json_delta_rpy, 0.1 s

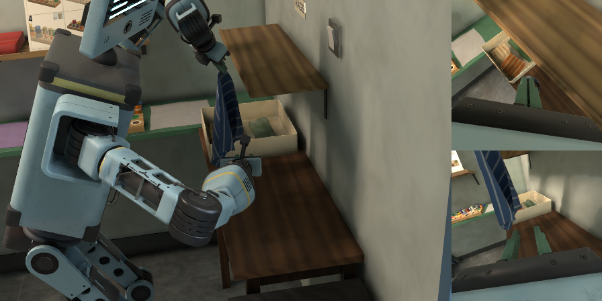R 451 -15 169, 22 94 -24, 97 -23 1, 30. L 427 178 384, 38 47 -80, 61 -77 -17, 2. Base. Camera 252 -1578 994, 8 89 -45, 99 -13 -8

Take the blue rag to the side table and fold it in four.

{}
